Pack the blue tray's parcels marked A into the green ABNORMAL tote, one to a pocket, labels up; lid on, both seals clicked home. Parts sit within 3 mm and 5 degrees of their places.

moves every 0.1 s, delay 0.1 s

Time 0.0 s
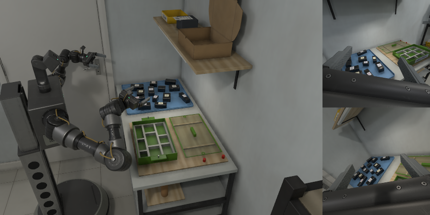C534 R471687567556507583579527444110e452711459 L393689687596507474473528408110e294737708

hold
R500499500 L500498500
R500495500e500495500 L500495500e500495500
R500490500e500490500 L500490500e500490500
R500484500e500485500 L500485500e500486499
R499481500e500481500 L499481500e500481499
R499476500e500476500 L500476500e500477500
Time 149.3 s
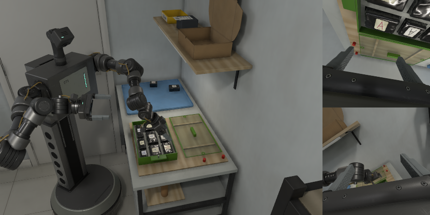C534 R443661492599507507505527404110e345686441 L510738539557581512480500598102e459657584

hold
hold
B500500497
B500500489
B500500477
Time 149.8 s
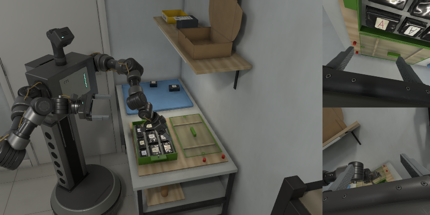C534 R442661492599507507505527404110e345686441 L510737538557581511480500598102e459657584

L499500499 B500500463
R497500498 L498499498500501500500 B500500452
L498499498 B500500441
L499499499 B500500434
R499499500 L499500500 B500500426
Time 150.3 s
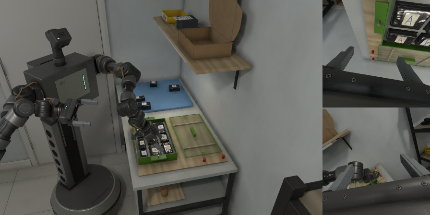C534 R424661478599507491490527404110e323686442 L498737513558581502497500600102e456657569

L499500500 B500500422
B500500419
B500500418
B500500419
B500500425
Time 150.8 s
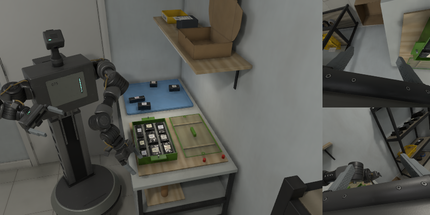C534 R386661460593507464463527411110e280686454 L467738473556581485525500597102e443657539

B500500429
B500500437
R501500501 B500500446
B500500456
R502500501 L502500501 B500500468
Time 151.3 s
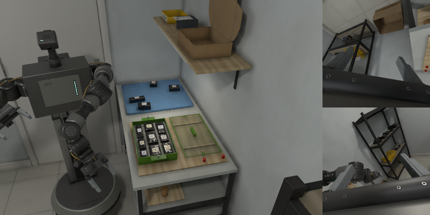C534 R353661454582507443444527422110e247686474 L435737448552581473546500589102e425657517

B500500481
R503500500 L503500501 B501500493
R503500500 B508500500
B520500502
B534500501
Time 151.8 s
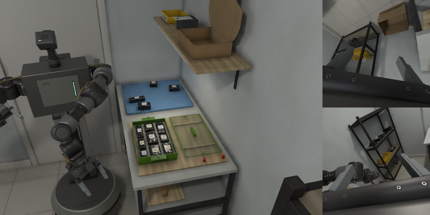C534 R348661454579507440440527425110e240686480 L429737443550581470551500586102e421657512

R502503494 B545500501
B556500501
B562500501
B566500501
B567500501
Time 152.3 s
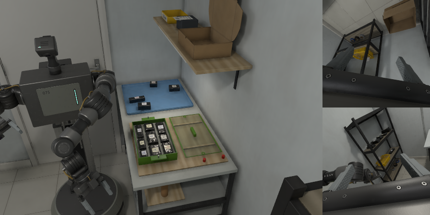C534 R358661428579507440440527425110e249686457 L439738418550581471550500586102e430657489

L500499501500499500500 B567500501
B563500501
B556500501
B547500501
B535500501
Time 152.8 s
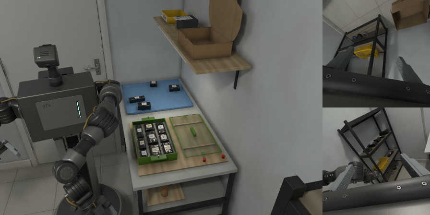C534 R370662397580507440441527424110e261686426 L451738388550582472549500587102e441657459

B522500501
B510500501
B502500505
B499500514
B499500526
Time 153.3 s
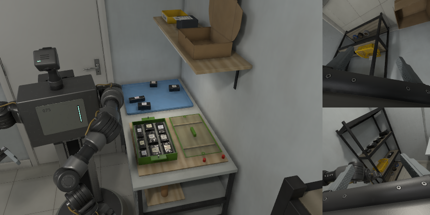C534 R374661390580507441441527424110e266686415 L455737382551581472548500588102e446657450

R503500499 L503501500 B500500538
B500500548
R503500500 B501500557
B500500564
R501499502 L500499502 B500500571
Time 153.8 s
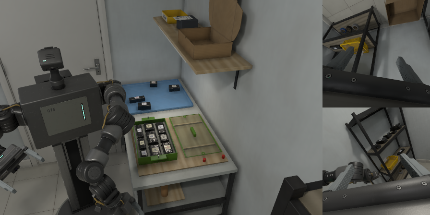C534 R397661393589507454454527415110e284686402 L479738398555581480534500594102e457657461

B500500577
B500500581
L502500501 B500500583
L501500501 B500500584
B500500583
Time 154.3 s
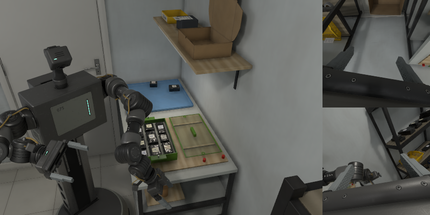C534 R436661407598507481480527406110e324686383 L513738434558581496506500600102e474657488

B500500582
B500500578
B500500572
B500500565
B500500558
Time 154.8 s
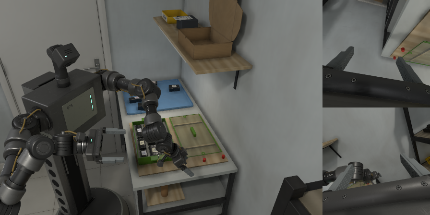C534 R469661430599507509506527404110e369686377 L536738478557582512479500598102e483657520

L499499499 B500500550
B500500540
R499500499 L499500499 B500500530
L499500499 B500500518
R498500498 L499499498 B500500507
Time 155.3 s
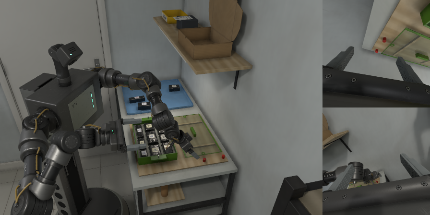C534 R484661447597507524521527406110e395686379 L542738504554581521464500593102e484657539

L499499498
hold
hold
hold
hold
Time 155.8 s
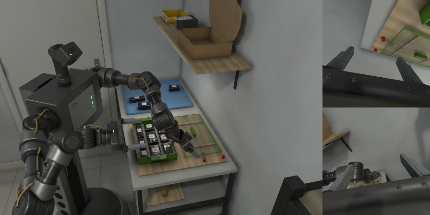C534 R484661447597507524521527406110e396686379 L542737504554581521464500593102e484657540

hold
hold
R500499500 L500499500
R500494500e500494500 L500494500e500494500
R500486501e500486500 L500486501e500486500
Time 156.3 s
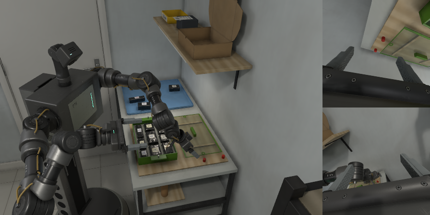C534 R484661446597507524521527406110e396686379 L542737504554581521464500593102e484657540

R499478501e500478500 L500477501e500478500
R499476501e501476500 L499476501e500477500
R499478500e500478500 L499478500e500479500
R500485500e499485500 L500486500e500485499
hold
